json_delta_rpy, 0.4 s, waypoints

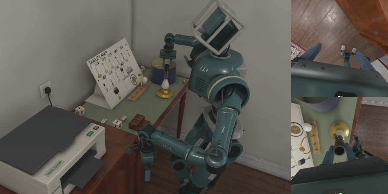R 149 -579 950, 0 0 -100, -96 28 0, 34. L 418 301 880, 0 1 -100, 0 -100 -1, 110. Base. Camera 586 1262 1885, -13 -83 -54, -99 13 4

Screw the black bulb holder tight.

{"right": {"position": {"x": 0.1, "y": 0.1, "z": -0.1}, "rotation": {"roll": -0.6, "pitch": -0.4, "yaw": -52.9}, "grip": 0.27}, "left": {"position": {"x": 0.1, "y": 0.0, "z": -0.1}}, "base": {"forward": 0.1, "left": -0.1, "turn_left": 0.0}}
